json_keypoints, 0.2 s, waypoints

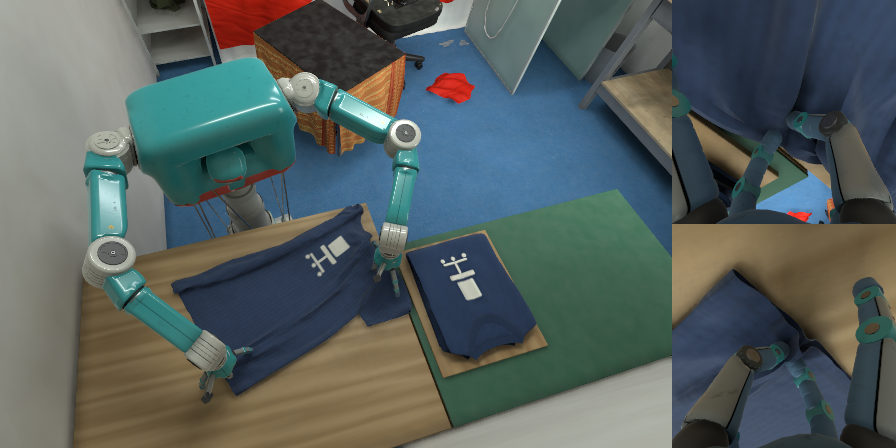R 597 -221 30, 1 -2 -100, -98 -21 0, 0, tips 0 -3 123, 75 0 122, 0 10 123, -76 0 121. L 521 322 15, 1 0 -100, -12 -99 0, 11, tips 0 12 123, 96 0 108, 0 -12 123, -94 0 111. Base. Camera 890 -30 1132, -45 22 -86, 43 90 0
{"right": {"points": [596.3, -218.7, 150.3, 606.8, -218.7, 30.3, 587.3, -223.0, 30.3], "thumb": [0.0, -3.1, 123.1], "index": [74.9, 0.0, 122.2], "middle": [0.0, 10.3, 123.4], "ring": [-76.0, 0.0, 121.4]}, "left": {"points": [519.6, 322.0, 134.7, 518.8, 306.6, 14.7, 522.4, 337.0, 14.7], "thumb": [0.0, 12.3, 122.9], "index": [96.1, 0.0, 108.3], "middle": [0.0, -11.8, 123.3], "ring": [-93.5, 0.0, 111.0]}, "base": [0.0, 0.0, 0.000]}

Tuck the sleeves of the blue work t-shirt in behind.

{"right": {"points": [592.5, -228.9, 154.2, 603.6, -230.8, 34.4, 584.0, -234.7, 34.3], "thumb": [0.0, 27.6, 93.9], "index": [74.8, 0.0, 122.3], "middle": [0.0, -31.8, 79.3], "ring": [-75.5, 0.0, 121.6]}, "left": {"points": [519.4, 321.9, 132.3, 518.2, 305.0, 12.4, 522.2, 338.4, 12.3], "thumb": [0.0, 14.0, 123.6], "index": [95.8, 0.0, 108.6], "middle": [0.0, -13.2, 123.9], "ring": [-96.5, 0.0, 108.1]}, "base": [-0.1, 0.0, 0.001]}
